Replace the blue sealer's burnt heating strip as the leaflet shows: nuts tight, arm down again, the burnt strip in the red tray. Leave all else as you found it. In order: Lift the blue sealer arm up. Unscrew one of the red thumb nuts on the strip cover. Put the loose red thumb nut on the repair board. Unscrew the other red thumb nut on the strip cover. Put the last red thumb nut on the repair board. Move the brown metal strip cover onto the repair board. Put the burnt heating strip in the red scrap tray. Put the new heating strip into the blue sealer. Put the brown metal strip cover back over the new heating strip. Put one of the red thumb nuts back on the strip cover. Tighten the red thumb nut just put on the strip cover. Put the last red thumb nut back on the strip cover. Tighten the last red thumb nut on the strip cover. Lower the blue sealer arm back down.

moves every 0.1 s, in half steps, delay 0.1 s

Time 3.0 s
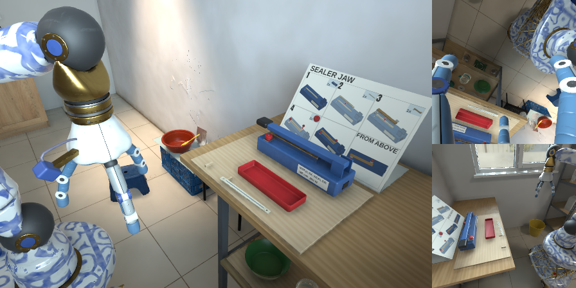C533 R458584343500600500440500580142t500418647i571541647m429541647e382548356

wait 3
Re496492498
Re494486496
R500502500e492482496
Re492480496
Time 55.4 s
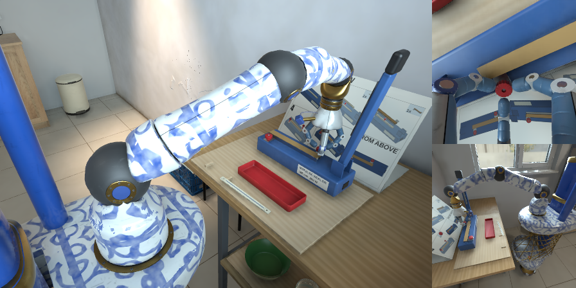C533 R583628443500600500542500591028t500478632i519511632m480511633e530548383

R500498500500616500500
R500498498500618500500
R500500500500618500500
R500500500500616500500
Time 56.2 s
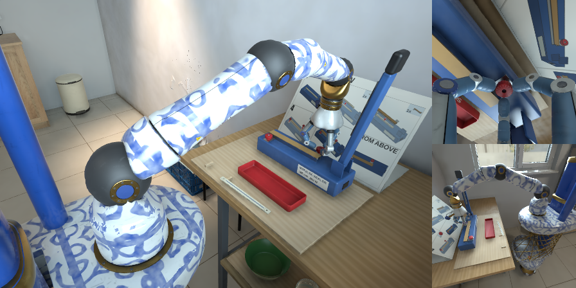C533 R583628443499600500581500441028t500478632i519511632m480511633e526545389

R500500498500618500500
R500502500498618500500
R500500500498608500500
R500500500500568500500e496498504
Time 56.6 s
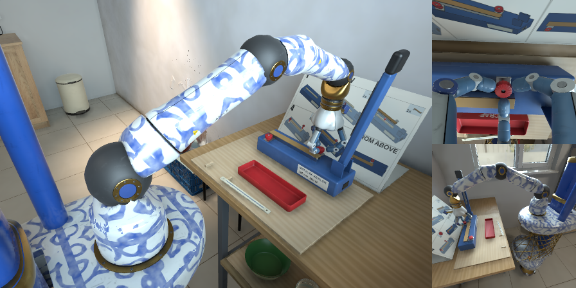C533 R583628443500600500505500400028t500478632i519511632m480511633e523543393

R500500498500524500500
R500500498
hold
hold
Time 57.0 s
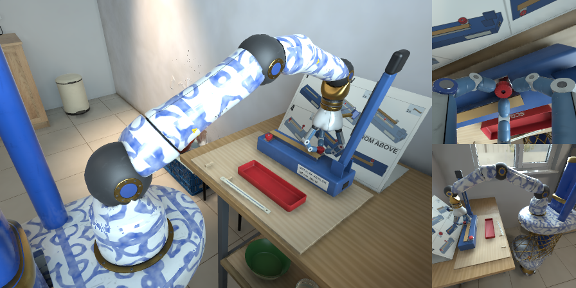C533 R583628443499600500474500403028t500478632i519511632m480511633e522543394

hold
Rt500505500i496498500m504497500
hold
Rt500505500i496498500m505498500
Rt500500499i498499499m502499498
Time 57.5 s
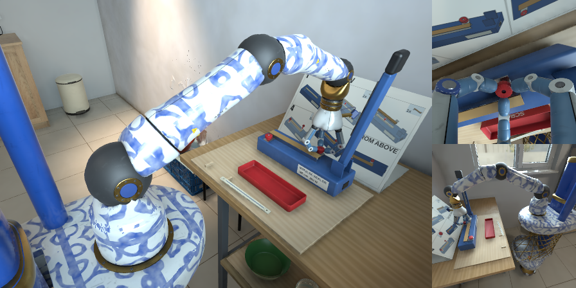C533 R583628443499600500475500403022t500481633i517510632m483510633e522543394

R500500500t500504497i493496496m507496495
Rt500508494i489494491m511493491
Rt500509494i488493491m512493491
Rt500505497i493496495m508495495
R500498500500474500500
R500498500500426500500
R500500500502394500500i493495495
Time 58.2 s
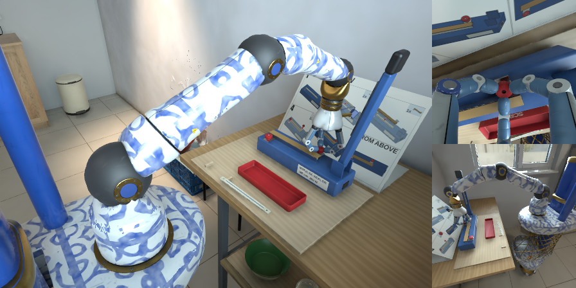C533 R583628443499600500482500402019t500482632i515509632m484508632e522543394

R500500500502384500500t500506496i492494494m510495494
R500498500500382500500t500507496i491493493m512495493
R500500500500382500500t500508495i490493492m512495492e515508479
R500500500502382500500
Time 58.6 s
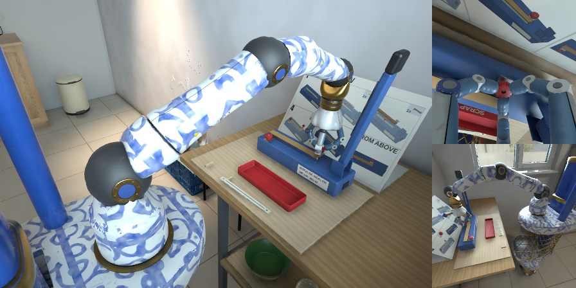C533 R583628443500600500561500421019t500482632i515509631m484508632e524544391

R500500500502382500500
R500498500500384500500
R500498500500384500500
R500500500500384502500
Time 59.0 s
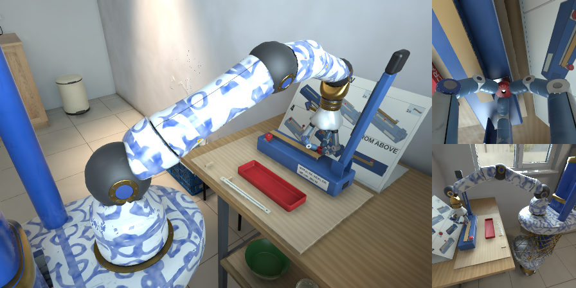C533 R583628443500600500600500498019t500482631i515509631m484508632e527545387

R500500500500382502500
R500498500502384500500i491492493e513510481
R500498500502382500500
R500498500500382500500
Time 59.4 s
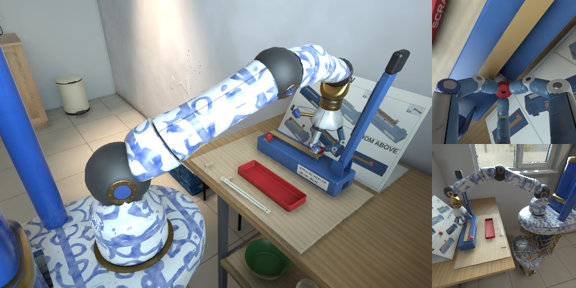C533 R583628443500600500565500576019t500482632i515509631m484508632e530547384

R500500500500384500500
R500500500500384500500
R500500500500382500500
R500500500500382500500e513516485
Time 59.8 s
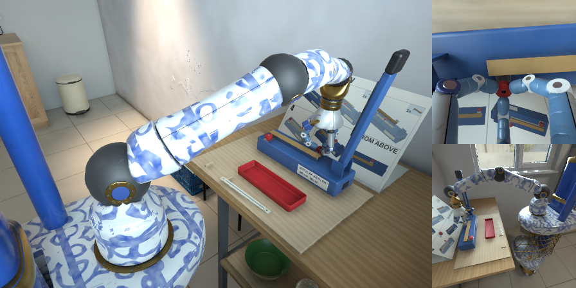C533 R583628443500600500483500599019t500482632i515508631m485508631e531550382

R500500500500382500500
R500496498502410500500
R500490500500458500500
R500480500
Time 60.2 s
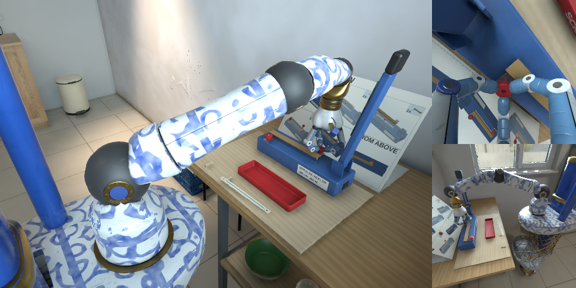C533 R583628443500600500417500555019t500482632i515508632m485508631e534552379

R500472500t500507496i492493494m509496494
R500476500t500505497i494494495m507497496
R500488500
hold
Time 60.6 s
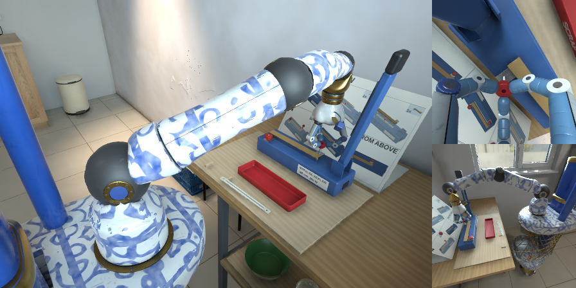C533 R583623443500600500414500552019t500482632i516508632m485508632e533550380

Ri493495495
hold
R492488494500502500500
R477466481500510500500
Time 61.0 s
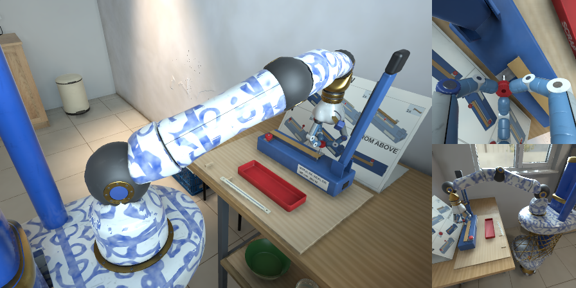C533 R583623443500600499415500552019t500482632i516508632m485509632e533550380

R456450467500520500500
R435450452500530502500t500506496m507496495
R428462434500538502500t500507496i491494494m508495495
R433478420500546502500t500508495i490493493m510494494e459424422
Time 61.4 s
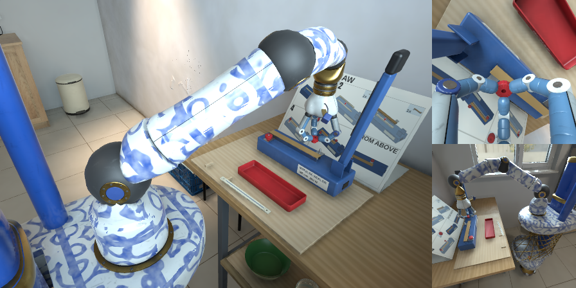C533 R572614434501600500425501566019t500482632i516508632m485508631e529537370

R451494419500560502500i489493492m510494493e462442436
R475512425498580504500
R496528428498594504500
R509542425500598502500
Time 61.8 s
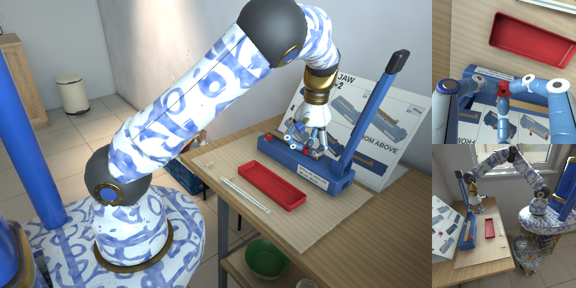C533 R563614418500600500467500594019t500482632i515508631m485508632e520523356

R517550421500598502500
R519552423498598502500
R521552425498598500500e501500488
R520552429500596500500e505504488
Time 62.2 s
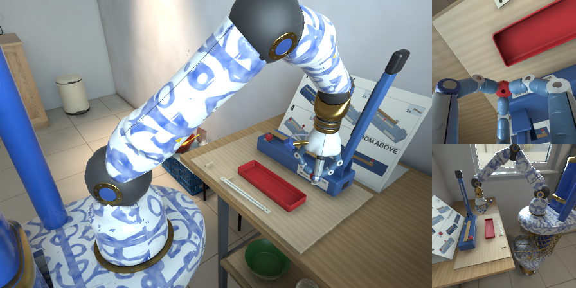C533 R567625401500600500540500592019t500482632i515508631m484508632e517520353

R516554439500598500500e508508500
R511558457498596500500e511512513
R506554474498586500500e513514519
R503546490500572498500e511514523
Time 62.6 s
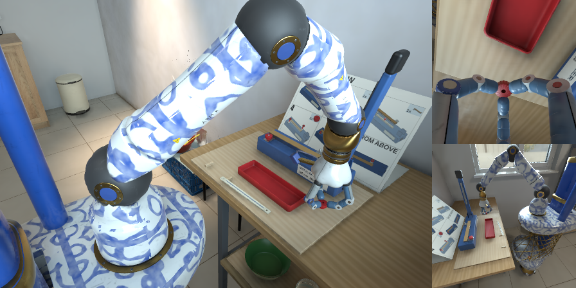C533 R570637390499600500591501542019t500482632i515508631m484508632e519522353

R500536498500548498500
R498530500
R498522500500504500500
hold
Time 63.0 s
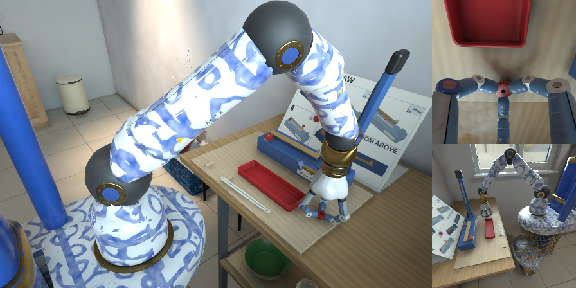C533 R570645389500600500599500514019t500482632i515508631m484508632e522525357

hold
R500504500t500506496i493494494m508496495
Rt500502499i497498499m503498499
Rt500499500i500501500m499500500
Rt500499500i501501500m499501500
Rt500498500i502501500m498501500
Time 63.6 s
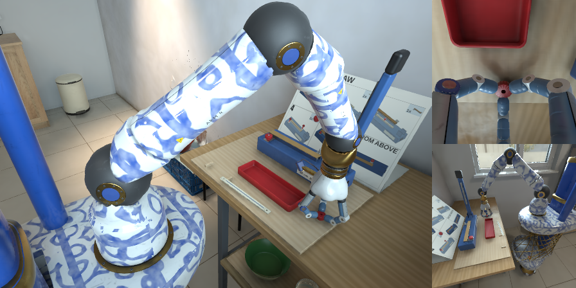C533 R570645389500600500599500514020t500481631i515508631m484508632e522525357

Rt500497500i502501500m498501500
Rt500495501i505503501m496503501
Ri505503501m496503501
hold
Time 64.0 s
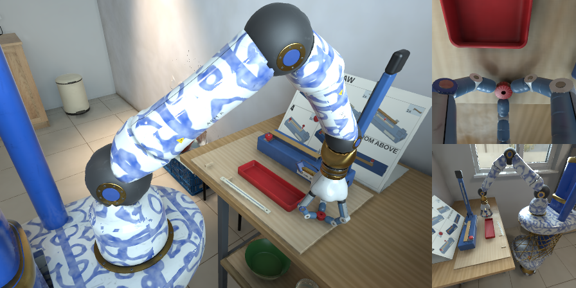C533 R570646389500600500599500514027t500478631i518510631m481510632e523526357

hold
R500496500500502500500
R500486500500510500500m500501500
R500474500500522500500
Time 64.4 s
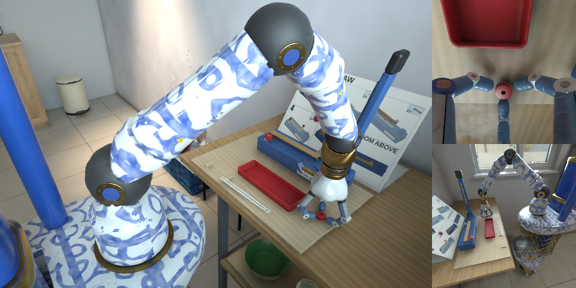C533 R570646389500600500599500513033t500475632i522512632m479512632e522525357

R500462502500548500500
R498456504498574500500
R493454520498586500500
R484458541500586500500
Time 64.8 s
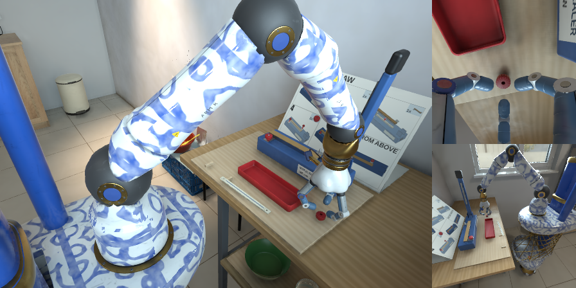C533 R570638389500600500598500479034t500475632i522512632m479513632e518521360

R476464568500576500500e473482544
R467472588500566500500e475490550
R466478596500558500500
R466480596500556500500
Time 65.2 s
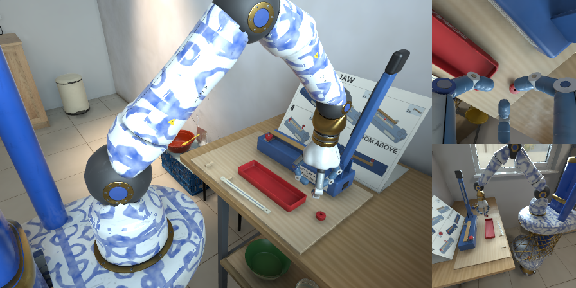C533 R565630403500600500570500429034t500475632i522512632m479513632e511517369

R466480596500556500500
R466480596500556500500
R466480596500554500500
R466480598500550500500
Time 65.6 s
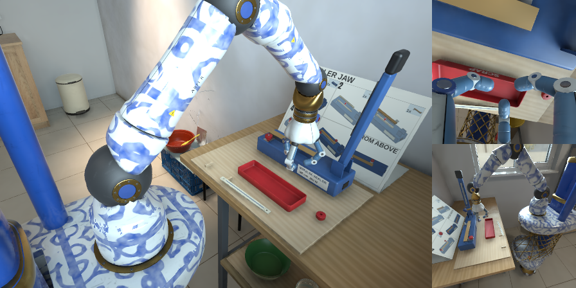C533 R558626424500600500534500406034t500475632i522512632m479513632e506517382

R468480598500544500500
R470480598500538500500
R472482600500536500500e491528549
R472484596502534500500
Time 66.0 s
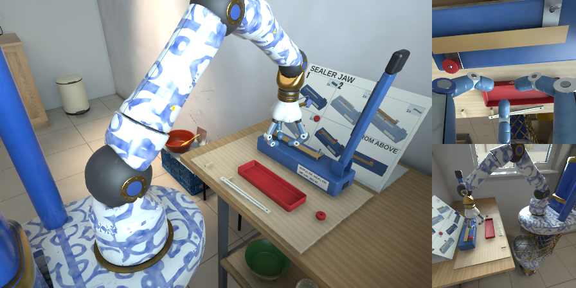C533 R551621446500600499501499400034t500475632i522512632m479513632e501521394

R477486582502528500500
R482488561500522500500
R490494533500512500500
hold
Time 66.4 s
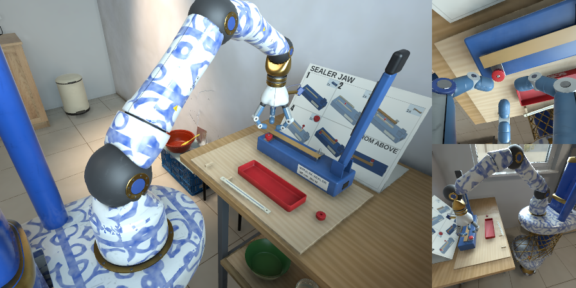C533 R546618464500600499479499402034t500475632i522512632m479513632e499527404

R500498500502500500500
hold
R502502500
R502520500
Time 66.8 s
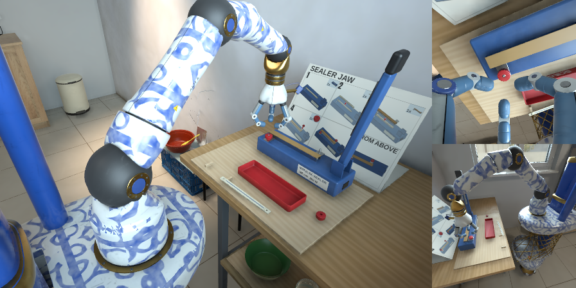C533 R545618465500600500477500403034t500475632i522512632m479513632e499528404

R500536500
R500538500
R500532500
R500526500
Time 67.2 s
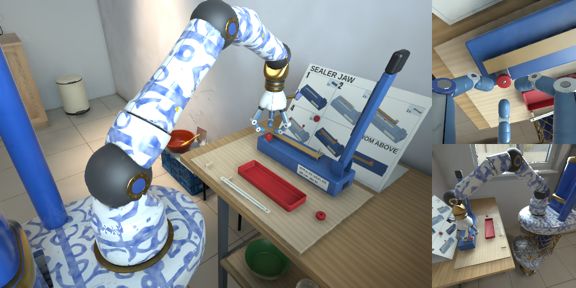C533 R546624465500600500478500403034t500475632i522512632m479513632e500530406

R500522500
R500512500
hold
hold
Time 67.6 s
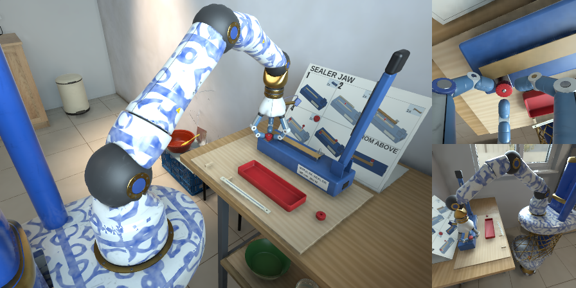C533 R546629465500600500478500403034t500475632i522512632m479513632e501532407

Rt500503500i498499500m502499500
Rt500505500i493496500m504497500
Ri496498500
Rt500503500i496498500m504497500
Rt500503500i496498500m504498500
